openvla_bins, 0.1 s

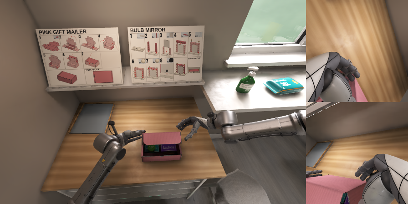R 163 164 736, -74 65 15, -17 -40 90, 84, tips 10 1 134, 25 101 136, 6 101 136, -11 102 131. L -71 174 772, 90 -15 42, 36 -33 -88, 63, tips 12 -11 134, 25 -90 135, 7 -91 135, -11 -91 131. Base. Head 2 45. Camera 1574, 0 -71 -71

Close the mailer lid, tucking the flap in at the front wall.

128 128 128 128 128 128 206 128 128 128 128 128 128 128 128 128 128 128 128 128 128 128 128 128 128 157 128 128 128 128 128 128 128 128 128 128 128 128 128 128 128 128 128
